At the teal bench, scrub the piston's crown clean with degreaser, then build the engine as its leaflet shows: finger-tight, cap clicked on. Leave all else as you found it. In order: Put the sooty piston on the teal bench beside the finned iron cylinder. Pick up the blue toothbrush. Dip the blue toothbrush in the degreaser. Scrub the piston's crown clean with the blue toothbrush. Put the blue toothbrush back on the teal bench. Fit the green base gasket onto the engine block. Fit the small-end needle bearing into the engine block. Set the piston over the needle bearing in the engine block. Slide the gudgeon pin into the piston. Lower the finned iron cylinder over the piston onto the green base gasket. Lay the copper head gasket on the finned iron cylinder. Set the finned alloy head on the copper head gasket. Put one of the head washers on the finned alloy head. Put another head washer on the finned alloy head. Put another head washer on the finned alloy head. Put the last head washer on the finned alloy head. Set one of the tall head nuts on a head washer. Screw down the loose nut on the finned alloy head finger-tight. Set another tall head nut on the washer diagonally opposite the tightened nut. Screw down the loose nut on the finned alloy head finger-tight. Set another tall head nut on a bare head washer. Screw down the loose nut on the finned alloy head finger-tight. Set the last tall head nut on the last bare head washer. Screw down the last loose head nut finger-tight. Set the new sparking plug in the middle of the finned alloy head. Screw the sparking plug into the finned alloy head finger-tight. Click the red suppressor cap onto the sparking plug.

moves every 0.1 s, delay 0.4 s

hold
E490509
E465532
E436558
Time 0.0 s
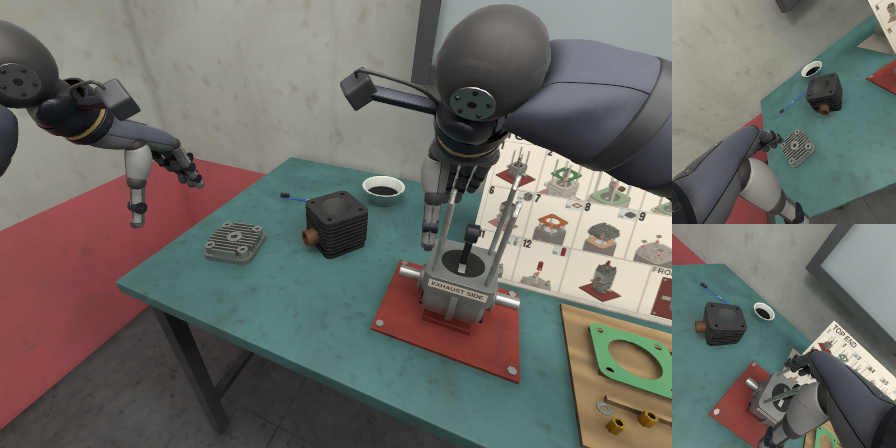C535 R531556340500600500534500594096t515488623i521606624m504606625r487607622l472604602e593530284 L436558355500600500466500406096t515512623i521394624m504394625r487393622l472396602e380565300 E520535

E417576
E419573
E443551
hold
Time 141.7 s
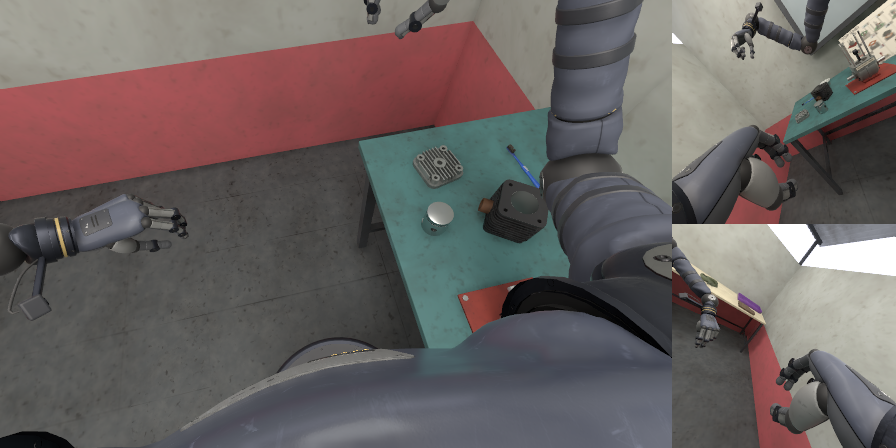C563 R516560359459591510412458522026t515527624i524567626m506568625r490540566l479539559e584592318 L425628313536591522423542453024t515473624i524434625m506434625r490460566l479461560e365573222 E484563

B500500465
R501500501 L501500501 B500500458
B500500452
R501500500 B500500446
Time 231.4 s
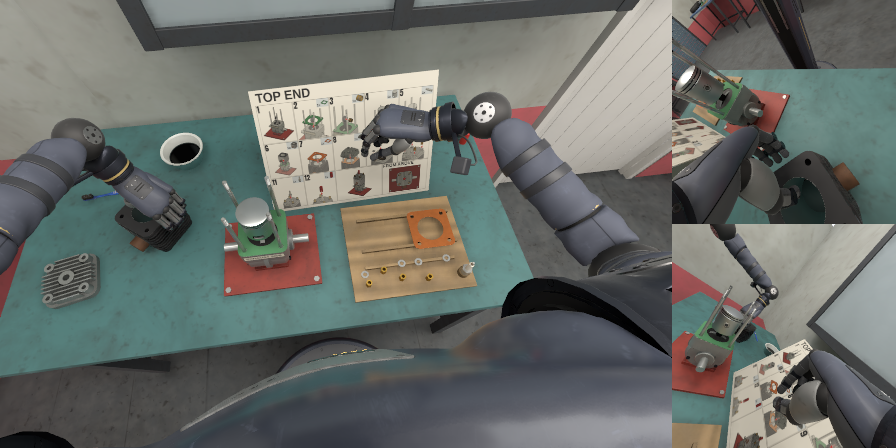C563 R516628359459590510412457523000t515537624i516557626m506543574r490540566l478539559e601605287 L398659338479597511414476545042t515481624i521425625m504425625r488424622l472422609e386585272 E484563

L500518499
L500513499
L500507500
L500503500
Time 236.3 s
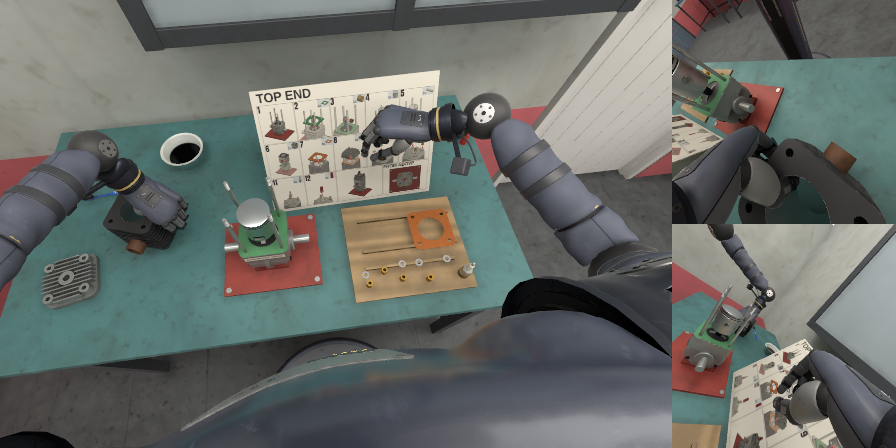C563 R517628359459591510412458523000t515537624i516557626m506543574r490540566l478539559e602605286 L399664337474595515416470545018t521468623i516434626m503437627r488443621l472442609e387587270 E484563

R478507479477514516500 L516452497499497498500
R477508478476515516500 L517451497498497498500
R476509477476515516500e483520472 L517450497498496498500
R476510477475515517500e481519469 L518450497498496498500e493486502
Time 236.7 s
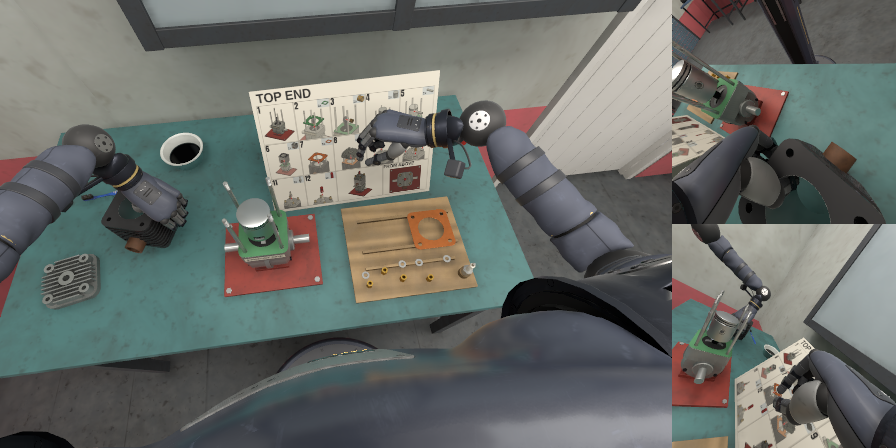C563 R513630356453588503417455533000t515537624i516557626m506543574r490540566l478539559e600607284 L401659337476596513415472544018t521468623i516434626m503437627r488443621l472442609e386586269 E484563

R476510476475515517500 L518451496498496498500e494485503
R476510476475515516500 L517450497498496498500e495485504
R476510476476515516500 L517451497498497498500e496485505
R475511476476515516500 L519452497498497498500e498487506
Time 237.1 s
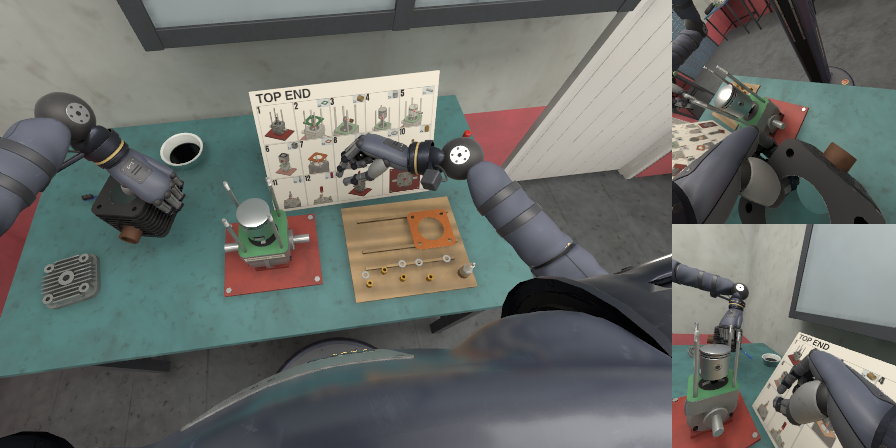C563 R502633347433573486439456565000t515537624i516557626m506543574r490540566l478539559e594615274 L408641336482598510411480540018t521468623i516434626m503437627r488443621l472442609e382581269 E484563

R475510476477514515500 L522455496498496499500e500489507
R475509478479512514500 L526459496499496500500e500489506
R476508483486508510500 L531463495499497501500e502490508
R477507489493505505500 L535467494500497501500e504492510
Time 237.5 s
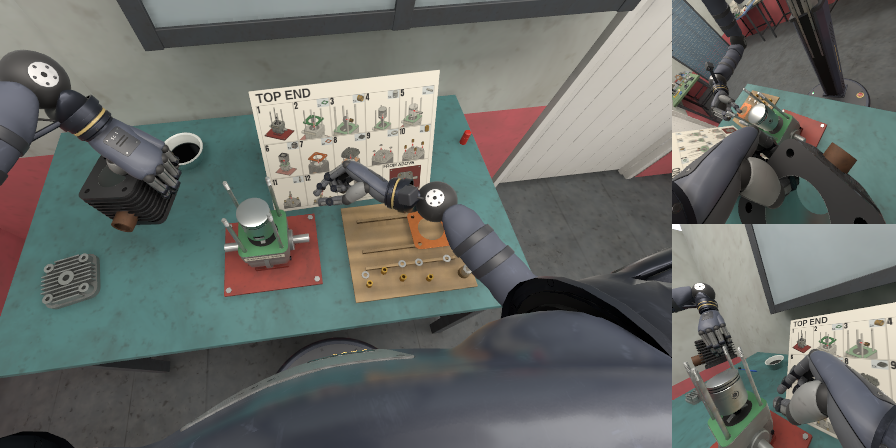C563 R490636337414547481465474590000t515537624i516557626m506543574r490540566l478539559e586621260 L415623335489599505407488536018t521468623i516434626m503437627r488443621l472442609e380576270 E484563

R483504494497502502500e487503497 L539472494500497502500e506495511
R489502497e496501504 L542475494500496503500e508495513
R496501498e501500504 L544477493500496504500e510495516
L544479492500496505500e512494517
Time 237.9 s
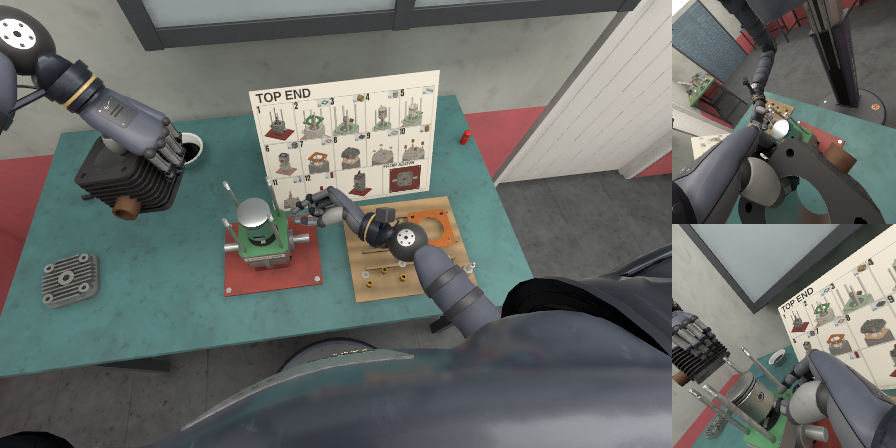C563 R478640329404524486485497599000t515537624i516557626m506543574r490540566l478539559e575625247 L425608334494600503405493531018t521468623i516434626m503437627r488443621l472442609e380573272 E484563

L545483492501496507500e515493520
L545488492502497510500e520493524
L546495492503497514500e525491528
L546500492503497517500e528489529
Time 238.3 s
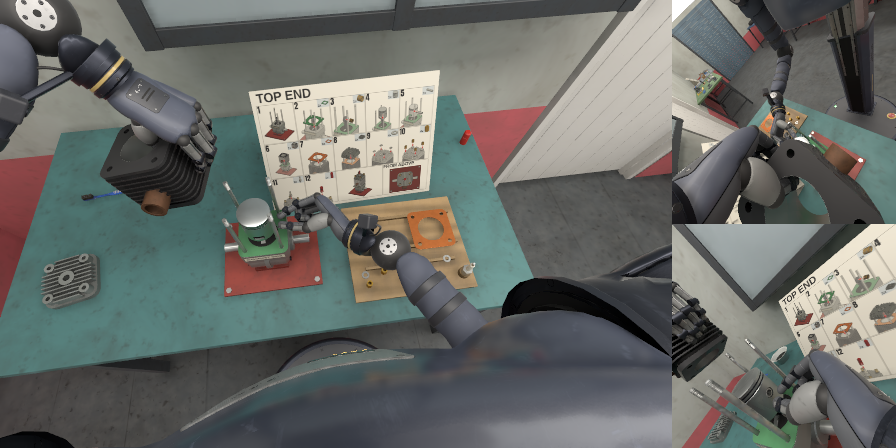C563 R472641328403522487487500599000t515537624i516557626m506543574r490540566l478539559e571626247 L442600332494600502404493526018t521468623i516434626m503437627r488443621l472442609e384572277 E484563

L540504493503497516500e530490527
L530506495502497513500e525493520
L516506496e515497511
L505504497500500504500e505499504
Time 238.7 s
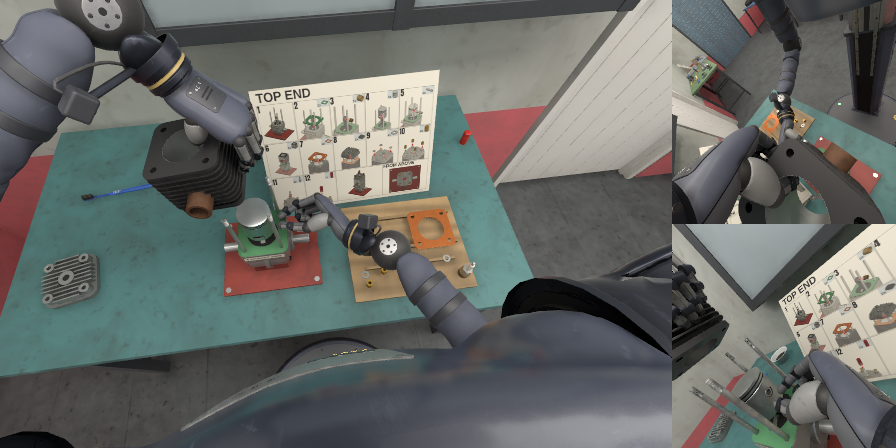C563 R472641328403522487486500599000t515537624i516557626m506543574r490540566l478539559e571626247 L460597329483598504404483521018t521468623i516434626m503437627r488443621l472442609e391571285 E484563

L499500498e501498502
Le502496503
hold
hold
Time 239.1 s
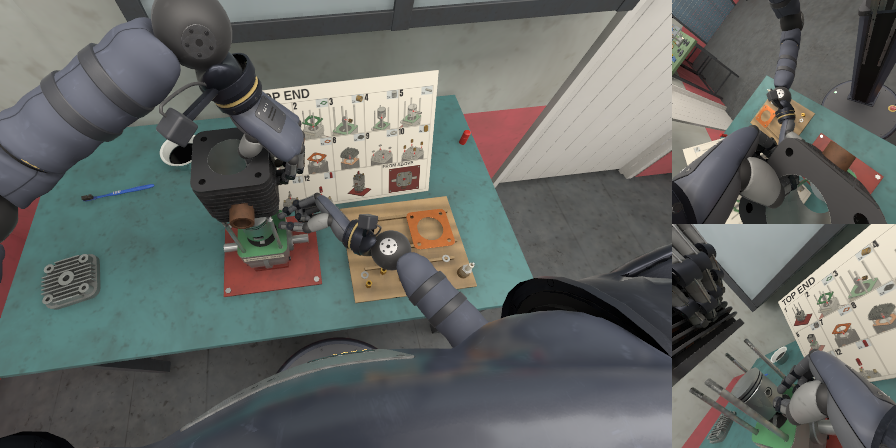C563 R472641328403522487486500599000t515537624i516557626m506543574r490540566l478539559e570626247 L472602327469595506407468516018t521467623i516433626m503436627r488443621l472442609e400570293 E484563

hold
L502493498
hold
hold
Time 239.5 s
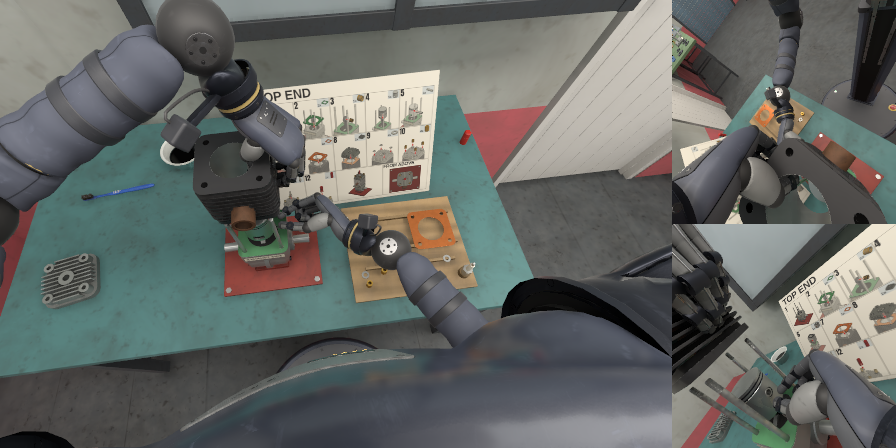C563 R472641328403522487486500599000t515537624i516557626m506543574r490540566l478539559e571626247 L472604327469595506407468516018t521467623i516433626m503436627r488443621l472442609e400571292 E484563

hold
hold
hold
R501499498
